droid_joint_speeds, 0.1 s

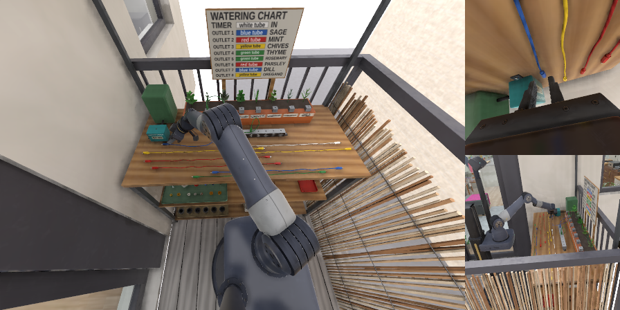R joints -30 70 48 53 48 92, 601 469 48, 4 71 -71, -100 6 0, 26. Torso joints 530. Base. Camera 14 151 697, 58 -3 -81, -4 -100 0

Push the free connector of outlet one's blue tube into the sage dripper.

[-0.09, 0.19, -0.25, -0.04, -0.03, 0.13, 0.84, 0.000, 0.000, 0.000, 0.00]
